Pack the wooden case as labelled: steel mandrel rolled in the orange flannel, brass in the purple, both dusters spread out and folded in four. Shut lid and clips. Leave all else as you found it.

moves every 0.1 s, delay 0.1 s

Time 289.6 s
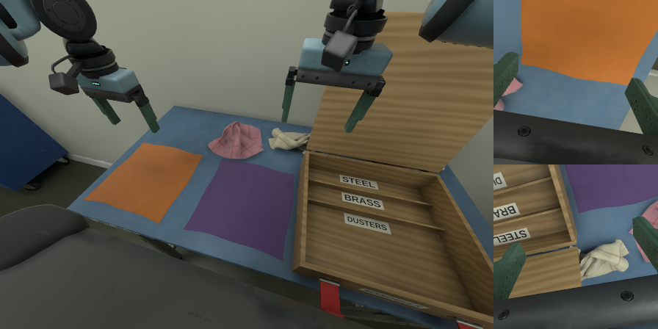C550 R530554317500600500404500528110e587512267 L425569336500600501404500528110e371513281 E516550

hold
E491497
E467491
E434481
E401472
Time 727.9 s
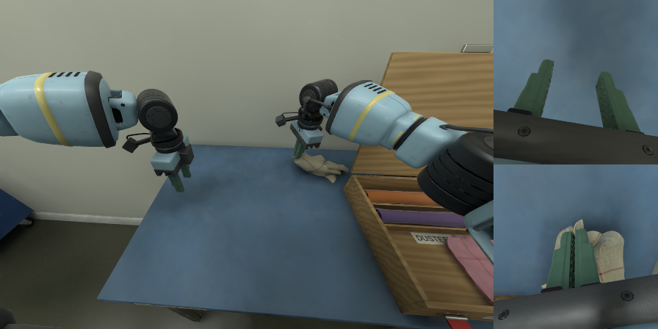C542 R539595363495599510480489597002e578546291 L451594330500600500508500600045e388526288 E505542

R477473498505515508500
R477472498505515508500
R479472498505515507500
R480473498505516507500
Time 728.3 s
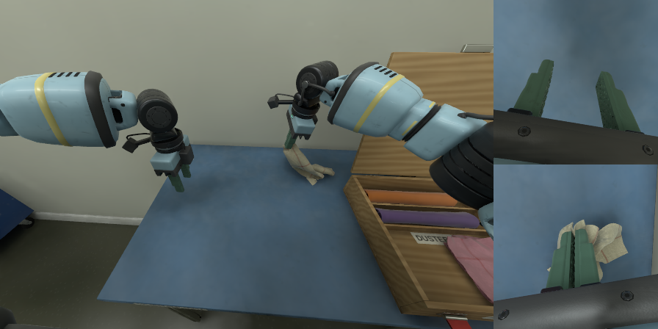C542 R529583362487597519503481598002e580542290 L451594330500600500508500600045e388526288 E505542

R480475498505516508500
R482476497503515509500
R483477497500514510500
R484478497499514511500
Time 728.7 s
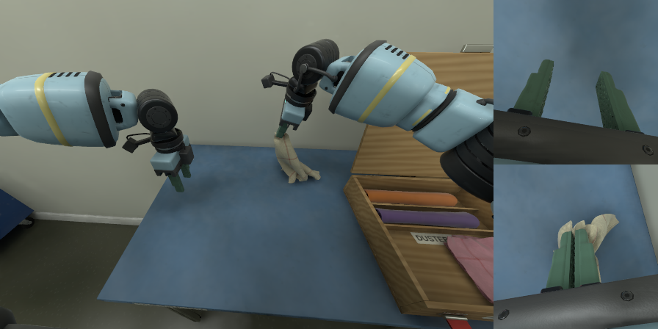C542 R521572361482594529528477593002e580537289 L451594330500600500508500600045e388526288 E505542

R484478496499514511500
R485478496498514511500
R486479496498514511500
R487480497498514511500e500491498
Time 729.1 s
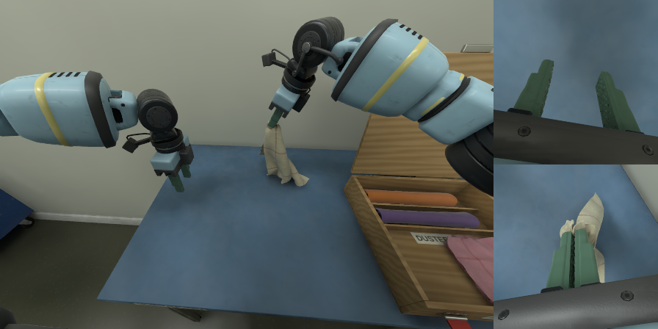C542 R514562359473591531550485585002e579535289 L451594330500600500508500600045e388526288 E505542

R487481497498514511500
R488481497498514511500
R487480496499513512500
R488482496499513512500
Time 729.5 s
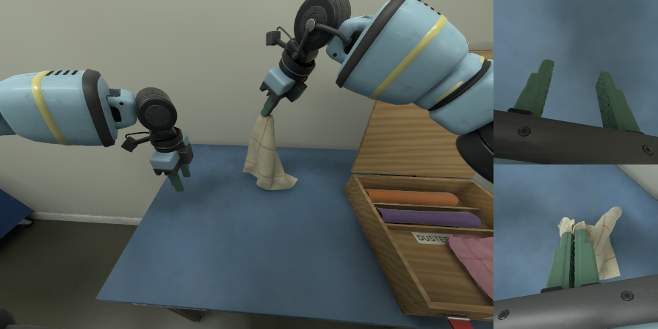C542 R508553357465587535568498573002e579531288 L451593330500600500508500600045e388525287 E505542

R489483497498514511500
R488484497497514511500
R487486496496512511500
R488486495493511511500
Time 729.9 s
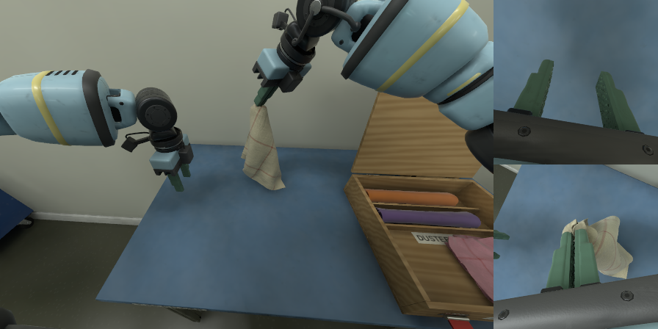C542 R503545356458581541581513557002e580529288 L451593330500600500508500600045e388526287 E505542

R489486495490510511500
R489487495489510511500
R488488494490509511500
R488488494490509511500
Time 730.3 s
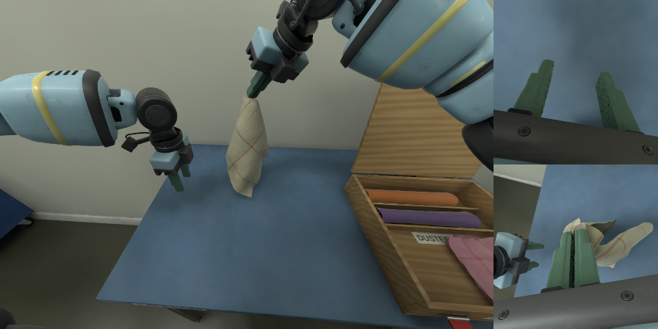C542 R498539353451579537585533541002e578528288 L451593330500600500508500600045e388526287 E505542

R489488495490510511500
R490489495489510511500
R490490495490509511500
R490491495491508510500
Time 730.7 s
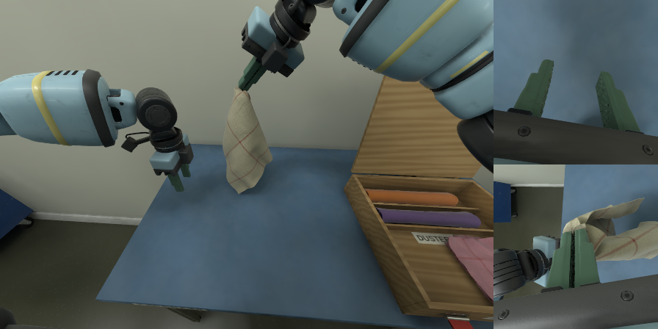C542 R493533351442575532582554520002e575527288 L451593330500600500508500600045e388526288 E505542

R491492496491507509500
R493494497493506507500
R495497498495505505500
R498498499498503503500
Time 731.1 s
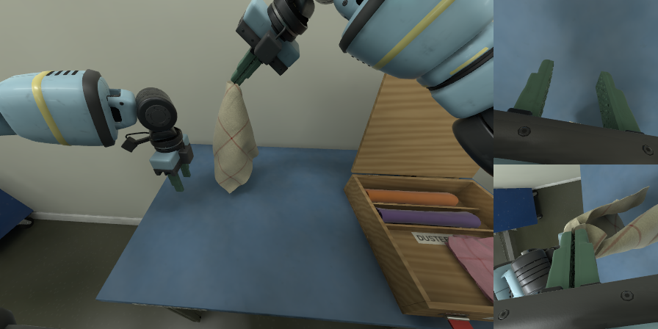C542 R489531349437572529576564506002e575527288 L451593330500600500508500600045e388526287 E505542

hold
hold
hold
hold
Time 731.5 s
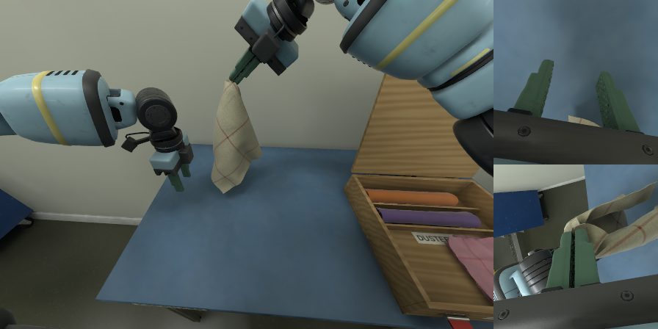C542 R489530349436571530575567503002e575528288 L451593330500600500508500600045e388526287 E505542

hold
hold
hold
hold
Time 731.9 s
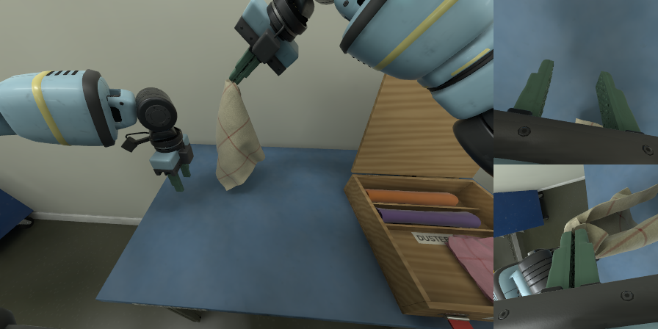C542 R489530349436571530575566503002e575528288 L451593330500600500508500600045e388526287 E505542

hold
hold
hold
hold
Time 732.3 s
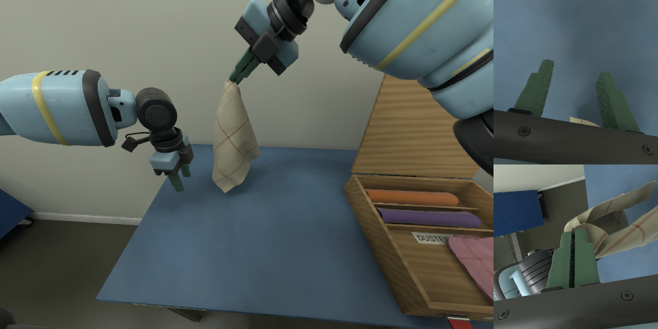C542 R489530349436571530575566503002e575528288 L451593330500600500508500600045e388526287 E505542

hold
hold
hold
hold
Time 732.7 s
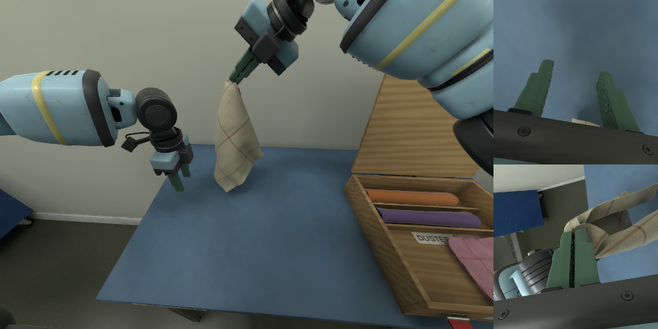C542 R489530349436571530575566503002e575528288 L451593330500600500508500600045e388526287 E505542

hold
hold
hold
hold
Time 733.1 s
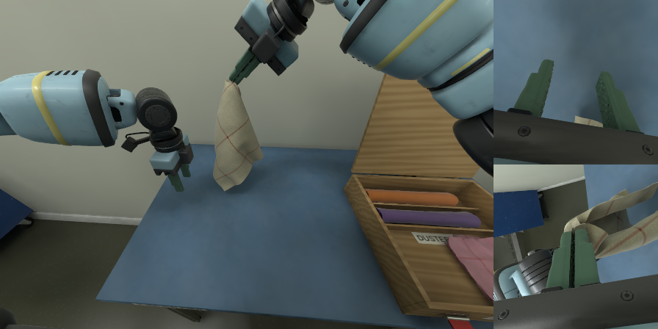C542 R489530349436571530575566503002e575528288 L451593330500600500508500600045e388526287 E505542

hold
hold
hold
hold
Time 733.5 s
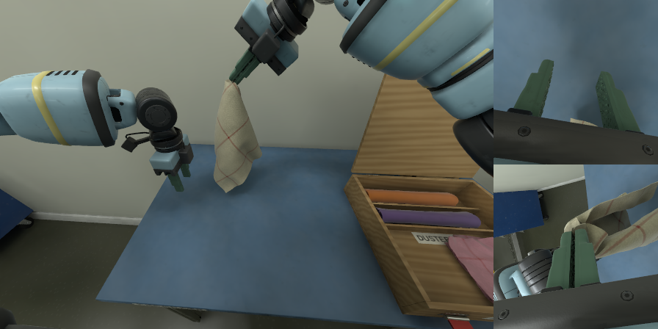C542 R489530349436571530575566503002e575528288 L451593330500600500508500600045e388526287 E505542

hold
hold
hold
hold
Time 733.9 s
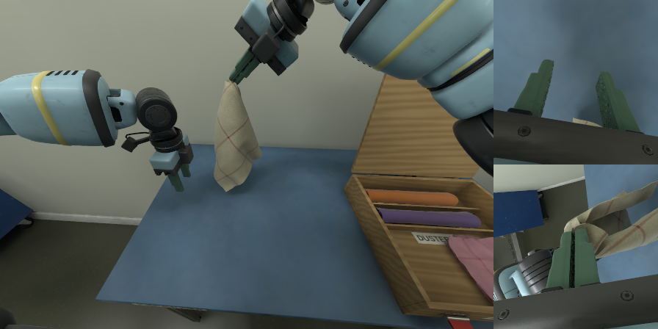C542 R489530349436571530575566503002e575528288 L451593330500600500508500600045e388526287 E505542

hold
hold
hold
hold
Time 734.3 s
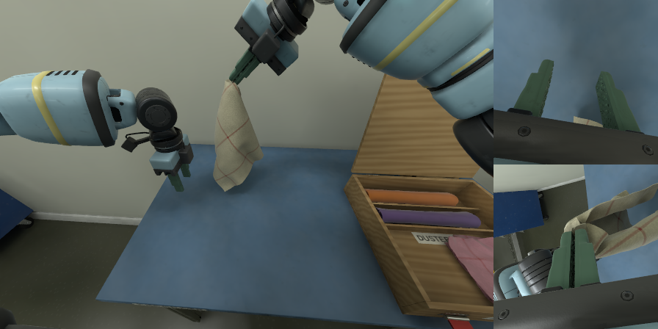C542 R489530349436571530575566503002e575528288 L451593330500600500508500600045e388526287 E505542

hold
hold
hold
hold
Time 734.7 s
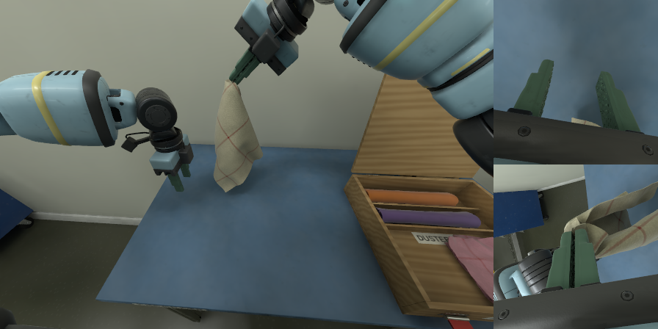C542 R489530349436571530575566503002e575528288 L451593330500600500508500600045e388526287 E505542

hold
hold
hold
R499500501502498499500
R498500502504497498500
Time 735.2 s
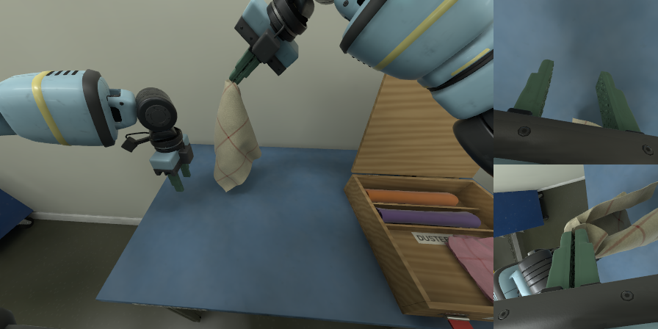C542 R489530349436571530575566503002e575528288 L451593330500600500508500600045e388526287 E505542

R496500503506496496500
R495500505508495494500
R494501506510494493500
R494501506511493493500
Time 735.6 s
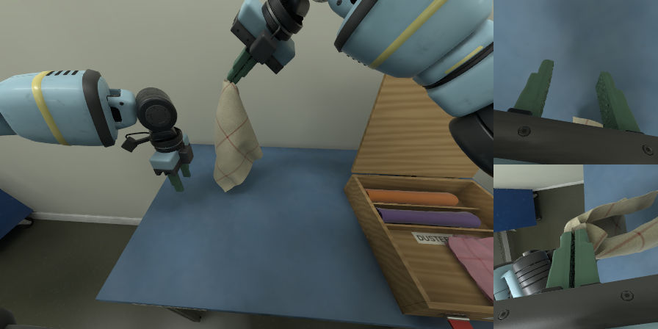C542 R487530350438572532578561514002e573526289 L451593330500600500508500600045e388526287 E505542

R494501506512492493500
R494501506512492493500
R493501506512492493500
R494501506512493493500
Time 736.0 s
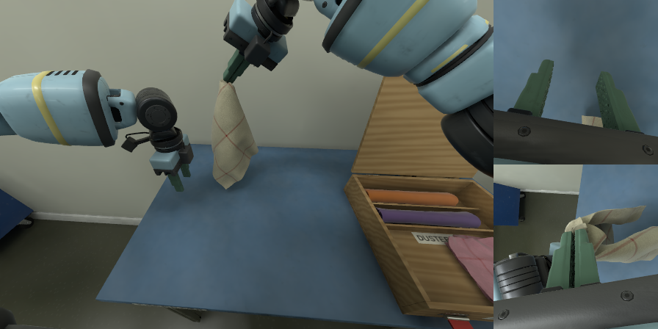C542 R485531353442572538581549532002e570525289 L451593330500600500508500600045e388526287 E505542

R494501506512493493500
R494501505511492492500
R494502505510492491500
R493503505510492491500
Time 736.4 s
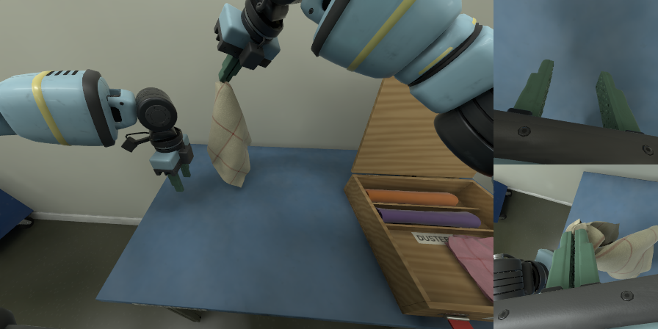C542 R482531356445571544581532549002e567525289 L451593330500600500508500600045e388526287 E505542

R493504506509492491500
R492505506508491490500
R492506506508491490500
R493508505509491490500
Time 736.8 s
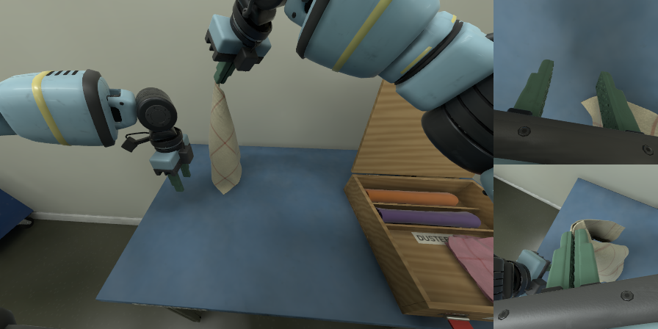C542 R479533358450572547577514562002e562524289 L451593330500600500508500600045e388526287 E505542

R495508504509492490500
R495509503508492491500
R497511503508492491500
R499513502506492491500
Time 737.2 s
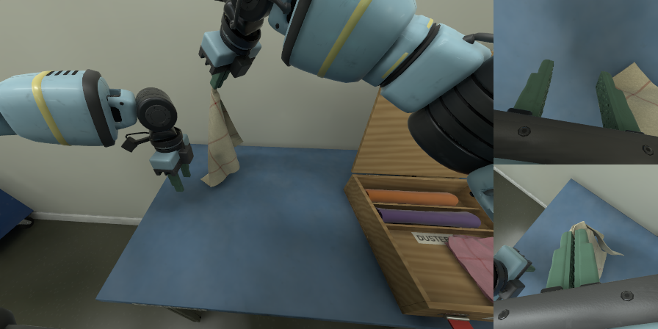C542 R476537360455573551568492573002e558524289 L451593330500600500508500600045e388526288 E505542

R502519498503494492500
R504525495500496493500
R507529492499497493500
R508531490497498493500
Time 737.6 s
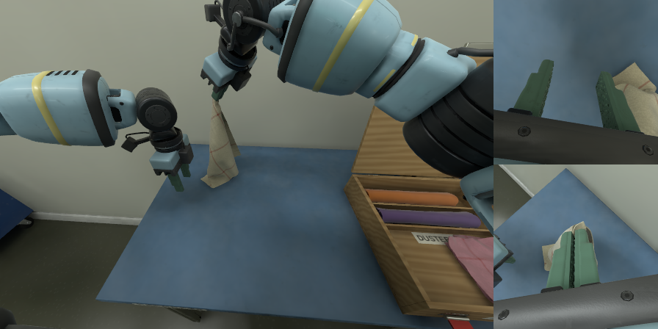C542 R477545359458576550561482577002e559526290 L451593330500600500508500600045e388526287 E505542

R510532486495499494500
R514532483493500495500
R517532479493500495500
R518532478493500494500
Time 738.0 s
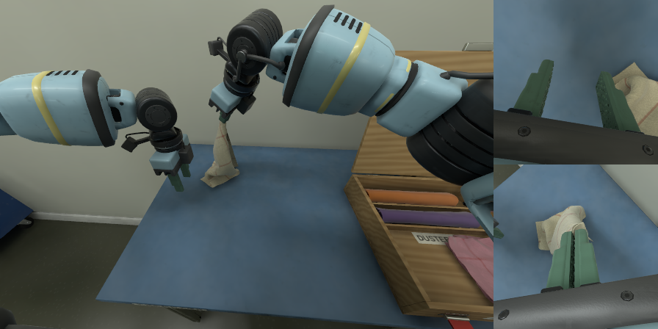C542 R481558354465582545558482579002e564531291 L451593330500600500508500600045e388526287 E505542

R518532477493500494500
R518530477493500495500
R519530477493500495500
R519529477493499495500
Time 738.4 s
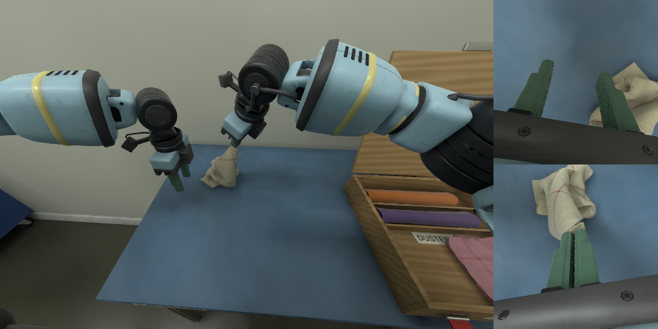C542 R489572344472589536557485581002e572535291 L451593330500600500508500600045e388526287 E505542

R519529476493500495500e516505497
R519528476494500495500e515506497
R519526476494500495500e515509497
R520526476493500495500e514509497
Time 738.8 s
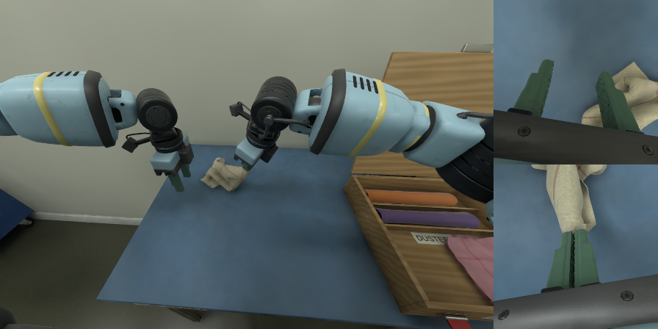C542 R497585334478594528556488582002e580539290 L451594330500600500508500600045e388526288 E505542

R519523477494500496500
R519522477495500496500
R520522477495501496500
R520521477494501496500
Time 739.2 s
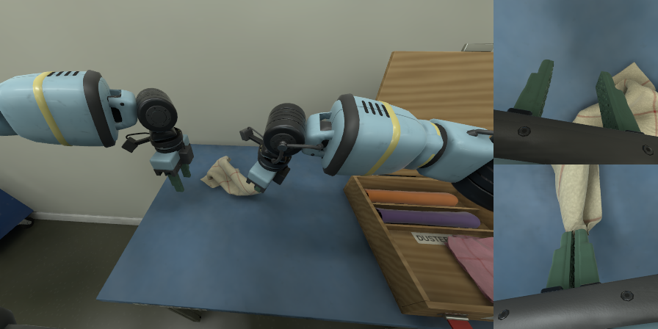C542 R506596323485597520555492583002e586542288 L451594330500600500508500600045e388526288 E505542

R520520476494501496500
R520518477495501496500
R519517478495501496500
R519515478495501496500
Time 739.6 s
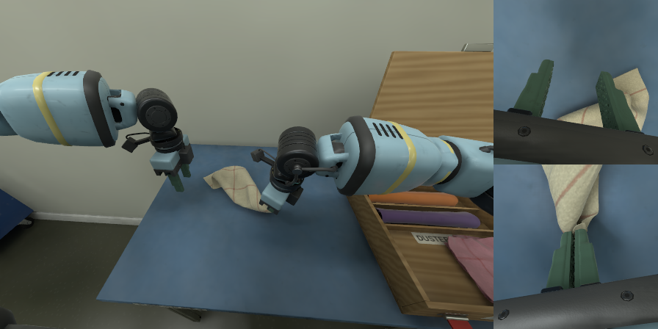C542 R514604313491599512556495583002e593546285 L451594330500600500508500600045e388526288 E505542

R517512480496501497500
R516511481496501497500
R516510482496502497500
R515508483496502498500
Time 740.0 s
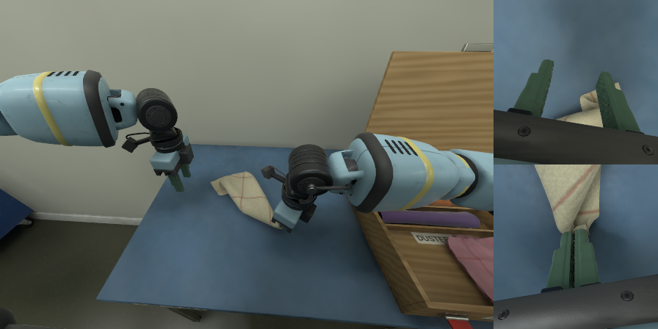C542 R523611303496600505558498582002e599549282 L451594330500600500508500600045e388526288 E505542

R513506485497501498500e510499494
R511505487497501498500
R508503490
R505502493498501499500
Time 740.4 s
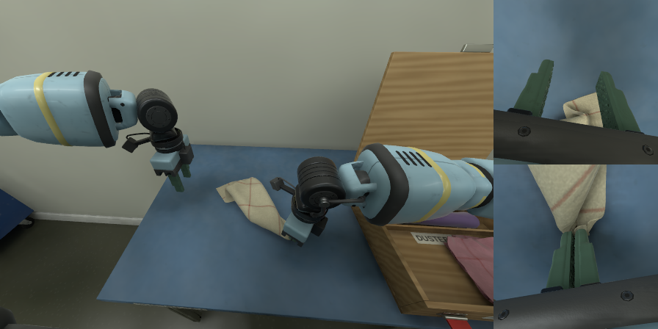C542 R528613298499600501559500580002e602549280 L451594330500600500508500600045e388526288 E505542

R503501497
hold
R500500500
hold
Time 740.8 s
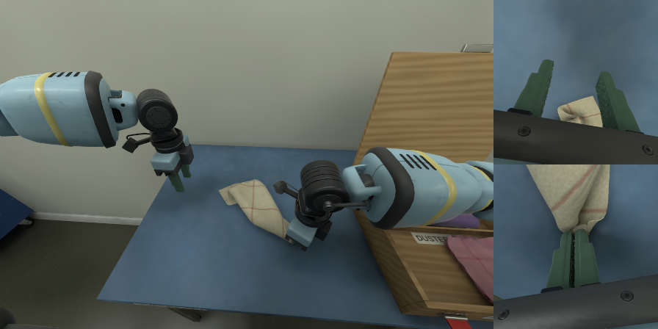C542 R529614296500600500560500580002e603549280 L451594330500600500508500600045e388526288 E505542

R499499500
R499496501501499500500
R498493502501500501500
R496488504502500501500
R495483506502500502500
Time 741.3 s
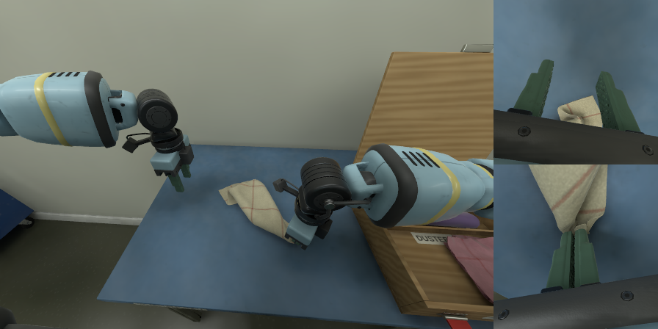C542 R529612296499600501560500580002e603549280 L451594330500600500508500600045e388526288 E505542

R493478508503500503500
R491475511504500503500
R489472513506500504500
R487469516507500506500e497484500
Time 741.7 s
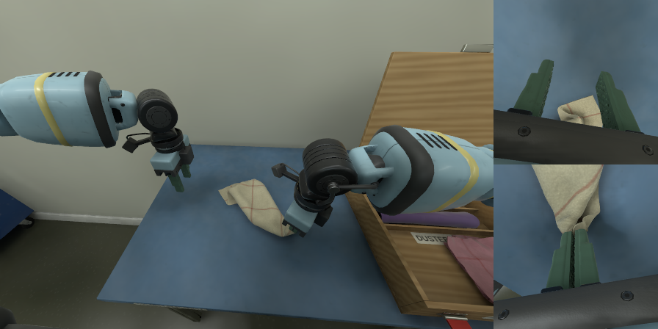C542 R525600301494600508560497580002e602543280 L451594330500600500508500600045e388526288 E505542

R486467519507500506500
R485465520507500506500
R484465520507500506500
R484465521507500506500
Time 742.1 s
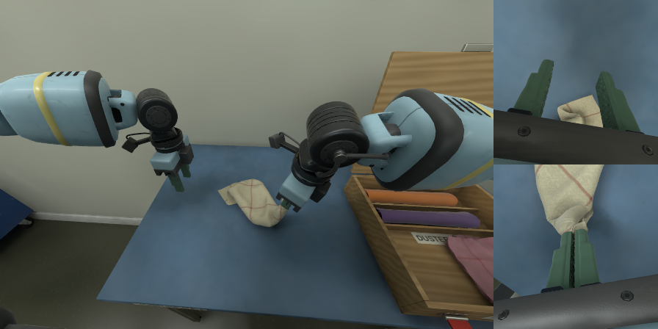C542 R518585309485597518560494579002e600537280 L451594330500600500508500600045e388526288 E505542

R484466521507499506500
R484466521508499506500
R484466521508499506500
R484465521508499506500e492486501
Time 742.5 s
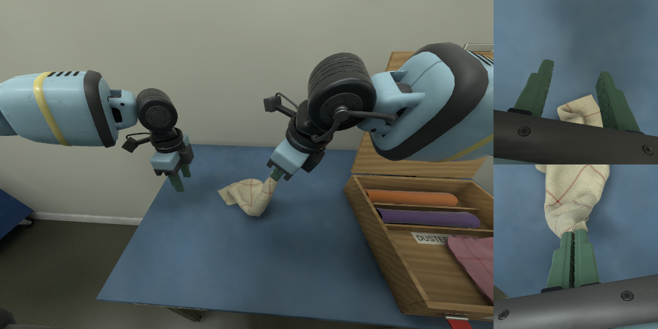C542 R511570319476593529560491579002e596532282 L451594330500600500508500600045e388526288 E505542

R484465521508499507500e491486501
R485466522508499507500
R485467521508499506500
R486468521508499506500
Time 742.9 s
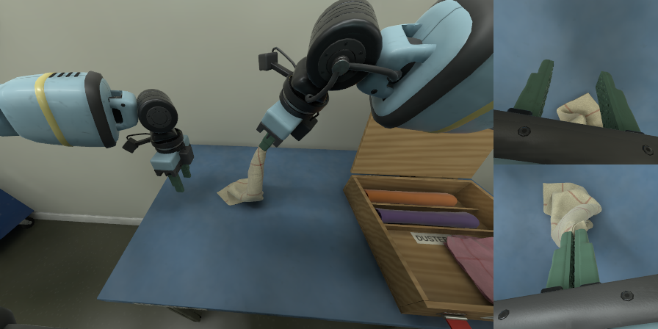C542 R506557327468587537560488579002e594528282 L451594330500600500508500600045e388526288 E505542

R486469519508499506500
R488472518506499506500
R488474517505498506500
R489475517504498505500
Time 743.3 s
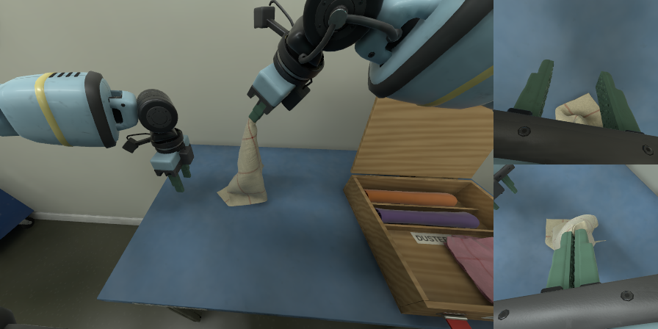C542 R500544335460580545560486579002e589525283 L451594330500600500508500600045e388526288 E505542

R490475516504499505500
R490476514504499505500
R492479513504498504500
R493483511503498504500
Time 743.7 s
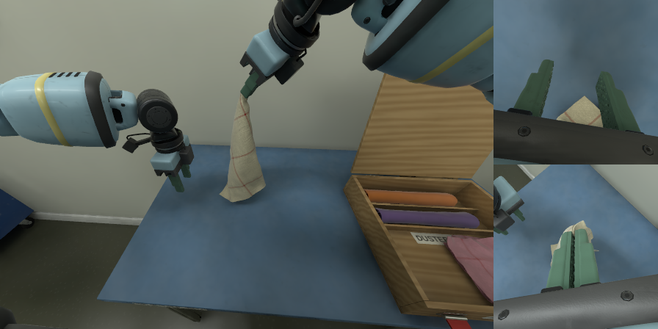C542 R495534342454574548559485579002e585523284 L451594330500600500508500600045e388526288 E505542

R495487509502499503500
R496491506502500502500
R498495503
hold
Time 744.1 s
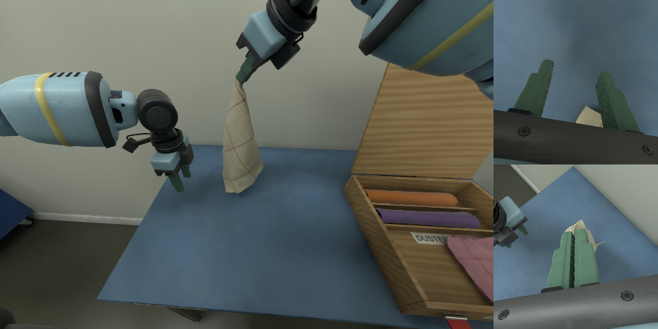C542 R493528345450571550559485580002e582522285 L451594330500600500508500600045e388526288 E505542

hold
hold
hold
hold
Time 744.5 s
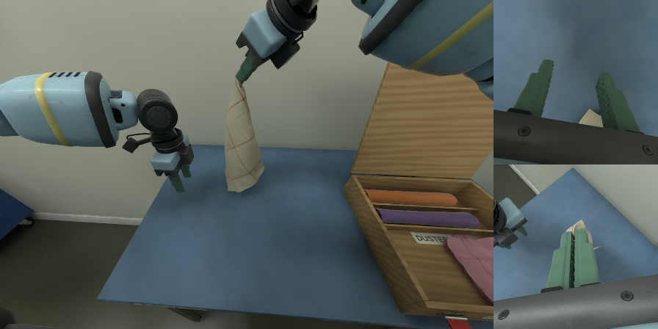C542 R493528345450571550559485580002e582522285 L451594330500600500508500600045e388526288 E505542

hold
hold
hold
hold
